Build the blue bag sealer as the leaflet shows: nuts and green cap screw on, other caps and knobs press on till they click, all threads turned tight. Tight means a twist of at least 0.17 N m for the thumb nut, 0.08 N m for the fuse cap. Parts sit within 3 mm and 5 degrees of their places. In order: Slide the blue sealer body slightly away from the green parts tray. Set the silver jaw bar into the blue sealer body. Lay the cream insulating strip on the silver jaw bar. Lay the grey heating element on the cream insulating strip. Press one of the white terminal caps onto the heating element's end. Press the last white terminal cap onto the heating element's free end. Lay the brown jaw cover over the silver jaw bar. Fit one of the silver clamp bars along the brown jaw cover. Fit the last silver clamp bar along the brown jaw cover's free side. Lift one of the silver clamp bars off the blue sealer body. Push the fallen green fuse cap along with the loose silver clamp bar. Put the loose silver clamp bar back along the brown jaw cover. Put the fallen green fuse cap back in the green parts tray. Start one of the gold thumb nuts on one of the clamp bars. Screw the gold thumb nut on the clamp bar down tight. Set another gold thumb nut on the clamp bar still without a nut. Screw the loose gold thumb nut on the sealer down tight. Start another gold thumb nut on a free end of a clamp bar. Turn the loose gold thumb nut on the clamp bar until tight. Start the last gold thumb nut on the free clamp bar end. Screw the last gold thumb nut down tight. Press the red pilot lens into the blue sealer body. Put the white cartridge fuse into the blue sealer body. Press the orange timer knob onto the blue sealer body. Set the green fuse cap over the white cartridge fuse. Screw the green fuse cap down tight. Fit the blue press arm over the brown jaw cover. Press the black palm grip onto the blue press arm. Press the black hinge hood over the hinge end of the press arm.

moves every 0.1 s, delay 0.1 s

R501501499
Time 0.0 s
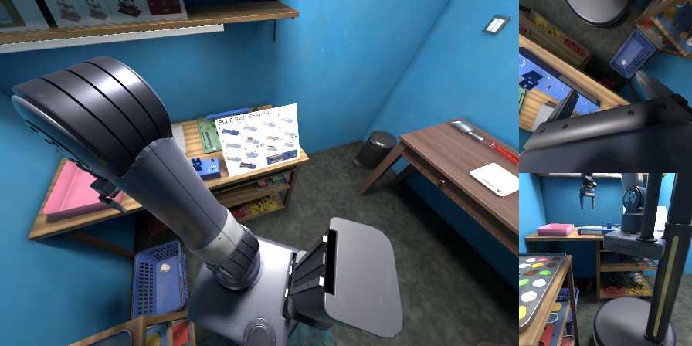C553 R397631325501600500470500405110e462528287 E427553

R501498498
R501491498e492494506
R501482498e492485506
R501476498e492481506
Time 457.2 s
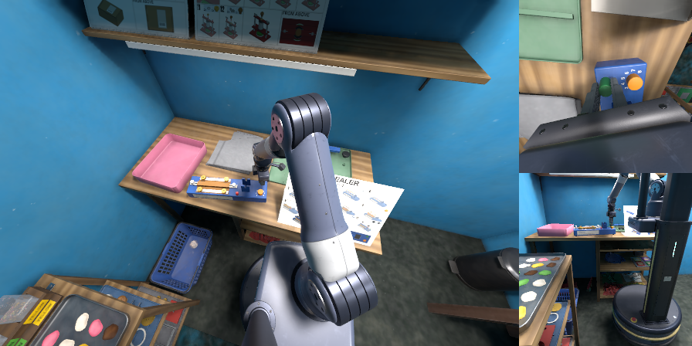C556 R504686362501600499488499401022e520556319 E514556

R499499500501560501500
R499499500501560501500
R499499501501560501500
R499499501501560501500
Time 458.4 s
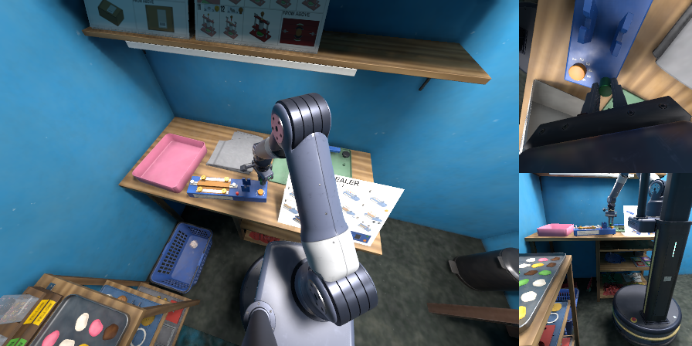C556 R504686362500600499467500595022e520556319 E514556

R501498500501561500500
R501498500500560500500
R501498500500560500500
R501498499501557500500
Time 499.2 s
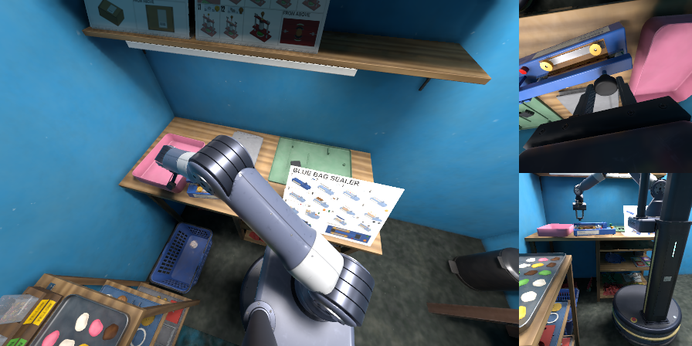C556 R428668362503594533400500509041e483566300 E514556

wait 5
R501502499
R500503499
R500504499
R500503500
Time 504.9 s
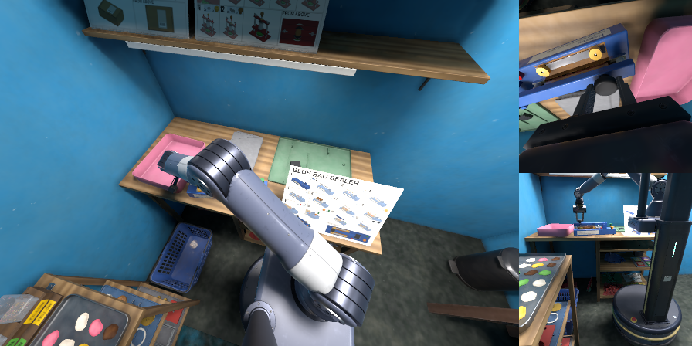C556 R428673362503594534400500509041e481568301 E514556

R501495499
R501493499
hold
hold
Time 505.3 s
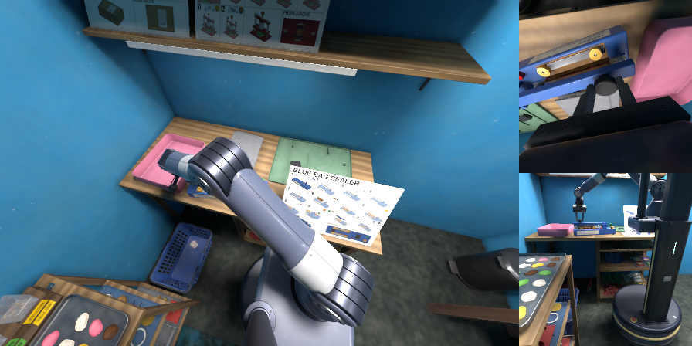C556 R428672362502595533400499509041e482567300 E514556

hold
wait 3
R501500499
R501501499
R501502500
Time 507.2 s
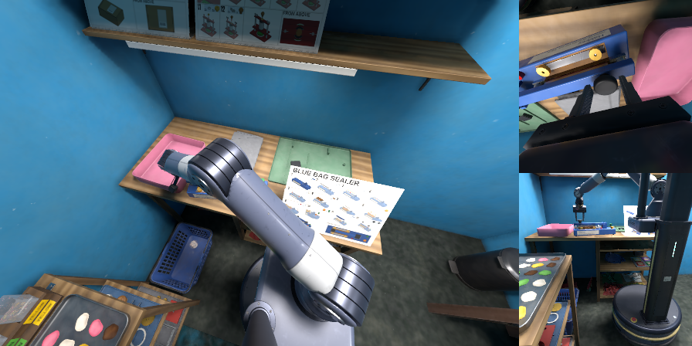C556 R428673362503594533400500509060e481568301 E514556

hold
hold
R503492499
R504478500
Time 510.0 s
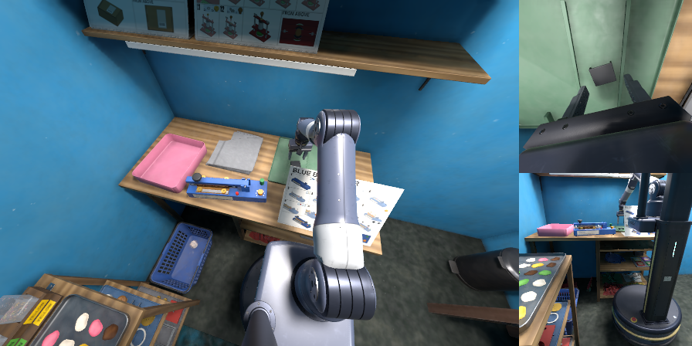C556 R553689401500600500400500498068e549577336 E514556

hold
hold
hold
hold
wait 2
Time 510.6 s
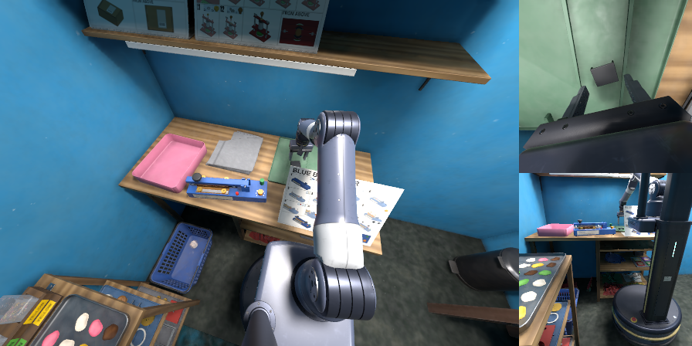C556 R553689401500600500400500498068e549577336 E514556

R500499499
hold
hold
hold
R500500499
hold
R500499499
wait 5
R501510499500499500500
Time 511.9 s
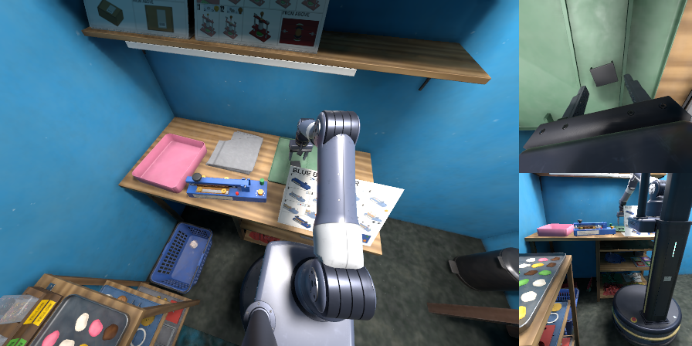C556 R553690401500600500400500498068e549577336 E514556

R502520498
R502525498
R501522499
R500517499
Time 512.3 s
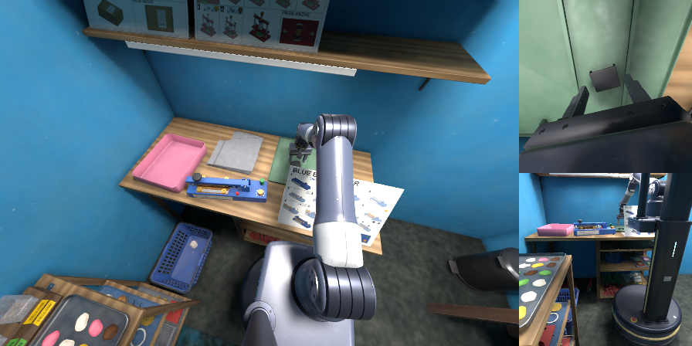C556 R553698401500600499400500497068e549583339 E514556

R500512499
hold
R501501499
hold
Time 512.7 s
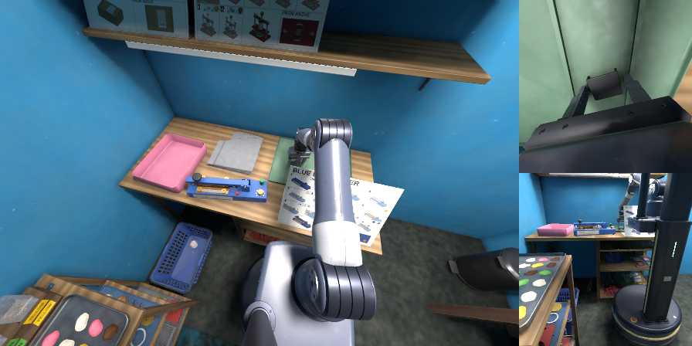C556 R554702401500600500400500497068e550586339 E514556

hold
R500499499500499500460
R500499499500499500460
R500500499500500500460
R500500499500500500460
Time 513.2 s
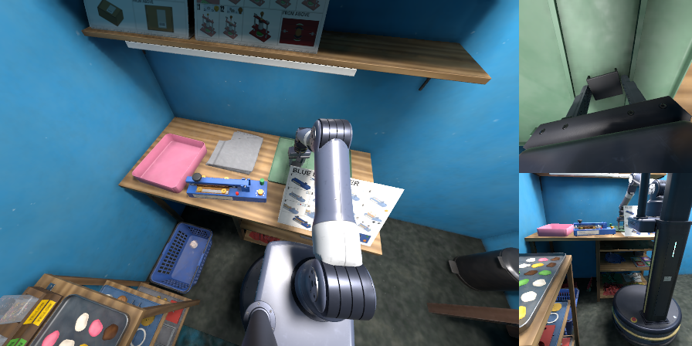C556 R553702401500600500400500496054e550586339 E514556

R500500499500500500490
R500500499500500500490
R500500499500500500490
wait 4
R494489496500496500500
R485479491500490500500
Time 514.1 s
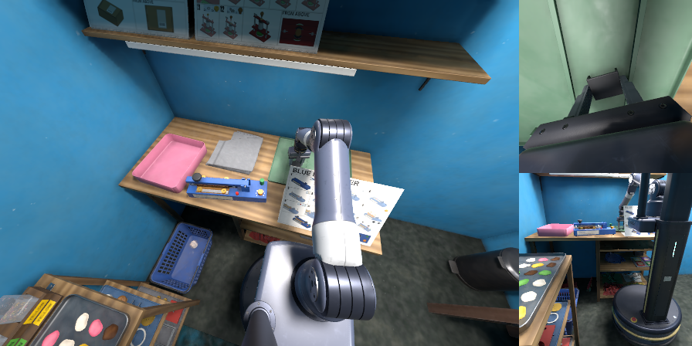C556 R552701400500600499400500494053e549584339 E514556

R472474485501483500500
R460476479500477500500
R451475474500472500500
R446473471500469500500
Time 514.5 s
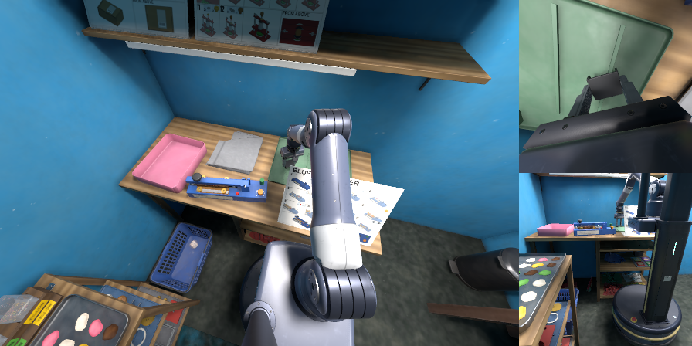C556 R536691392500600500407500462053e539571333 E514556

R446472470500469500500
R446472468499468500500
R448472466499468500500
R450472464500469500500
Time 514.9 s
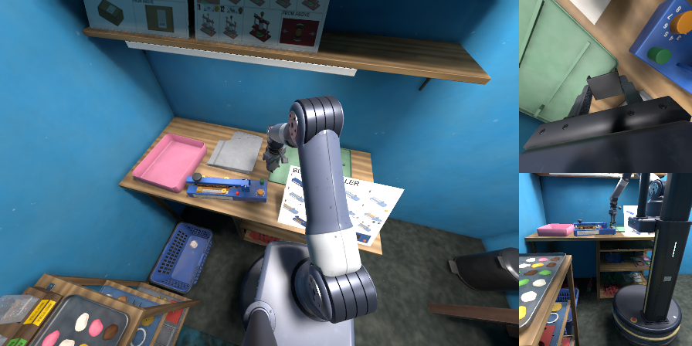C556 R513679379500600500435500424053e527558323 E514556

R453473464500470500500
R456475464500471500500
R461480466499475501500
R466486470499478501500
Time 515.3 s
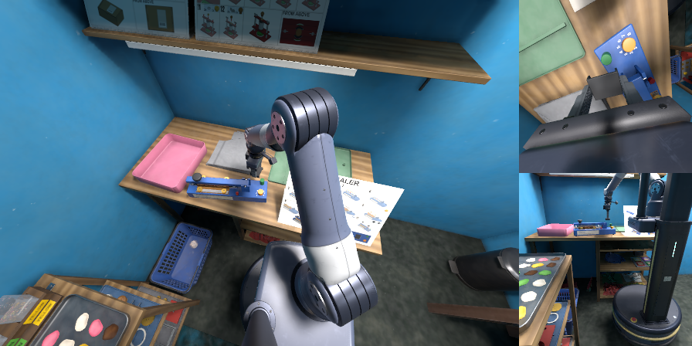C556 R494668364500600500473500404053e518548311 E514556

R474499477500483500500
R481509483500488500500
R490514490
R497513497500498501500
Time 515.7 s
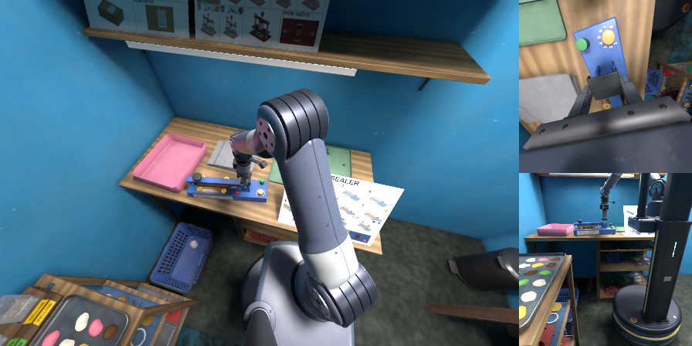C556 R485671357500600500491500400053e513549308 E514556

R501508499
hold
hold
hold
hold
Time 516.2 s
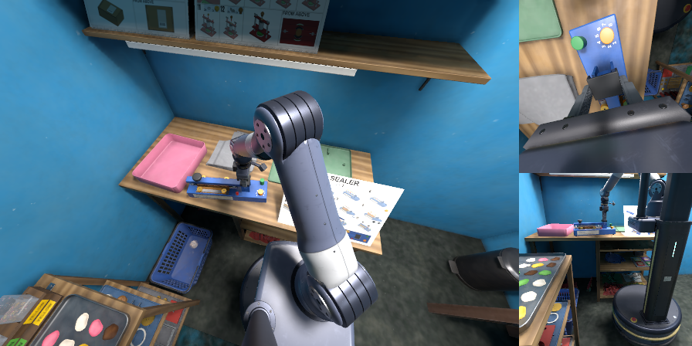C556 R485673357500600500492500400053e512550309 E514556

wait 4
R501501499
R501502499
R501502499
R501502499
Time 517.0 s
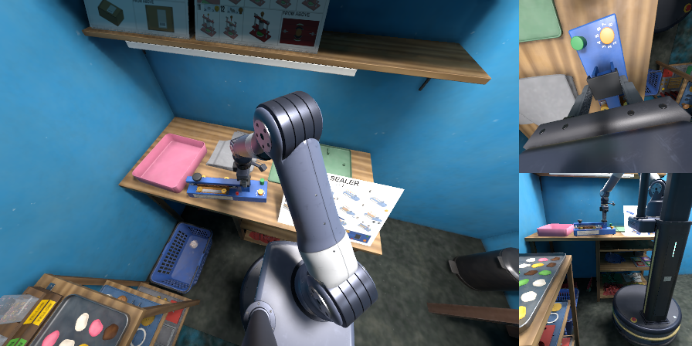C556 R485674357500600500492500400053e512550310 E514556

R501504499
R501504499
R501504499
hold
hold
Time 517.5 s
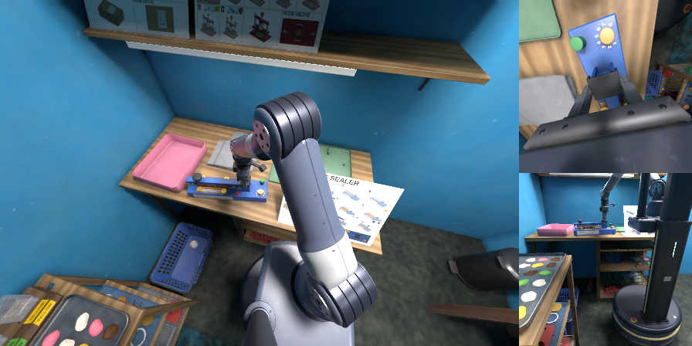C556 R485674357500600500492500400053e512550310 E514556

R501502499
R501501500
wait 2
R501501499
R500501498
R500501497
hold
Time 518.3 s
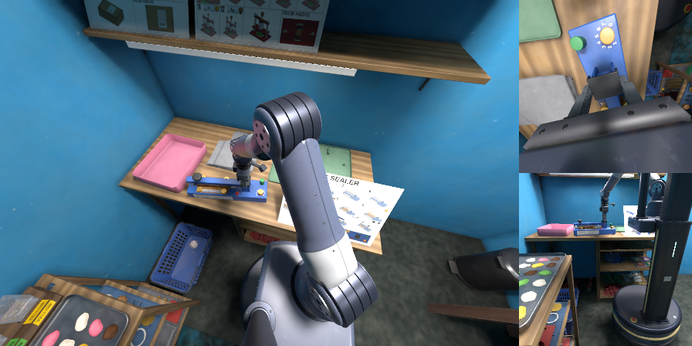C556 R485674357500600500492500400053e511550310 E514556

R501500499
R501499500
R501500500
R501502500
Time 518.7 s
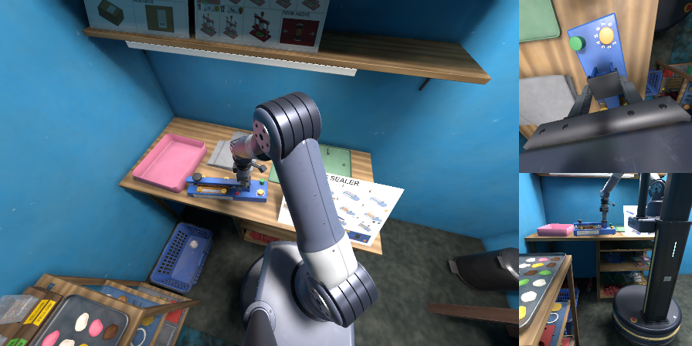C556 R485675357500600500492500400053e512551310 E514556

hold
hold
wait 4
R502500499
hold
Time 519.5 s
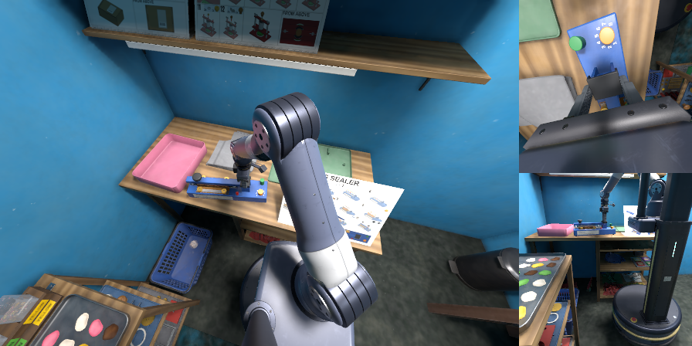C556 R485675357500600500492500400053e512551310 E514556

hold
hold
R501502499
R501505499
R501506499
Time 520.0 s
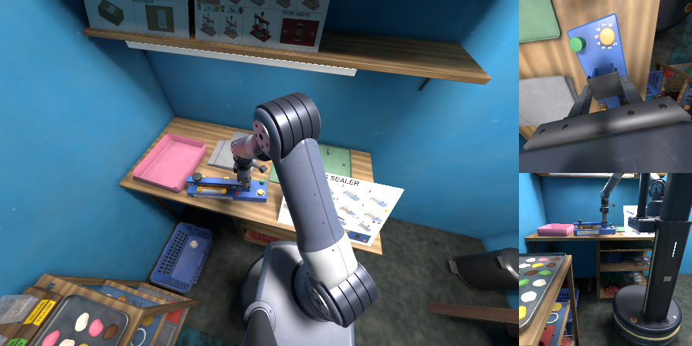C556 R485676357500600500492500400053e511552311 E514556

R501505500
R501506500
R501510499
R502513499
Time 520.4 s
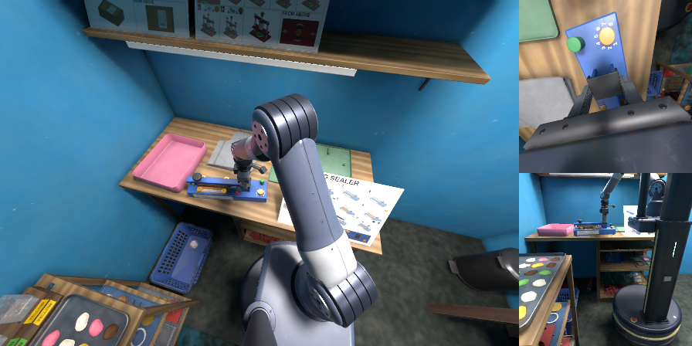C556 R485678357500600500492500400053e511553312 E514556

R502516499
R502517499
hold
hold
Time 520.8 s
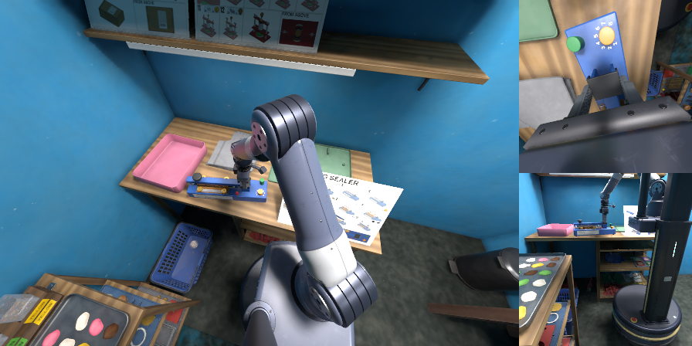C556 R485678358499600500492500400053e510553313 E514556

R502509499
R502503499
R502500499
R502498499
R502497499
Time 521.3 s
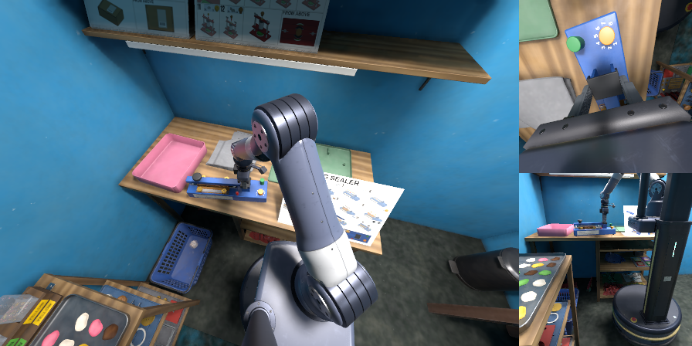C556 R485678357499600500492500400053e511552311 E514556

hold
hold
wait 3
R502497500500500500525
hold
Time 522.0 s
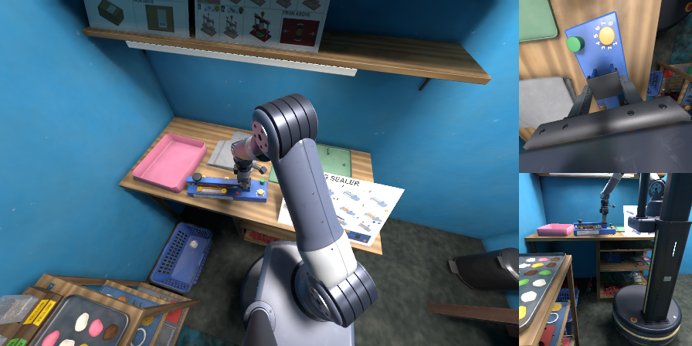C556 R485678357499600500492500400058e511552311 E514556

hold
hold
hold
hold
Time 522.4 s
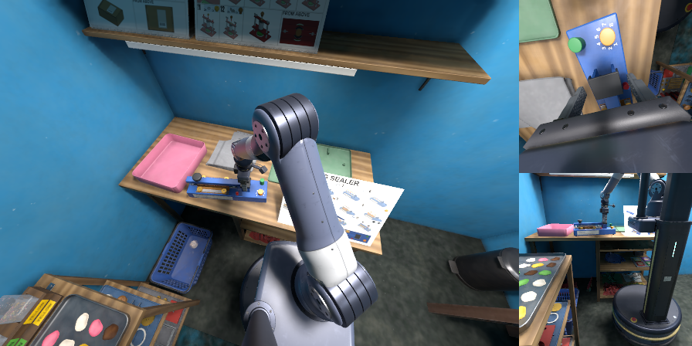C556 R485677357500600500492500400078e511552311 E514556

R501493499
R501480499
R502467496
R505460491
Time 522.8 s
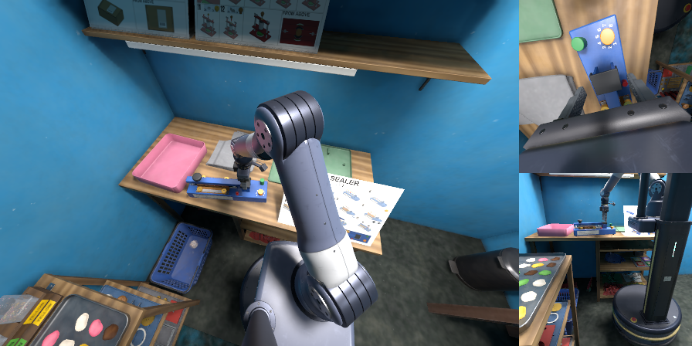C556 R486670356499600500492500400078e513547307 E514556

R509460485
R512465479
R513473478
R512479480
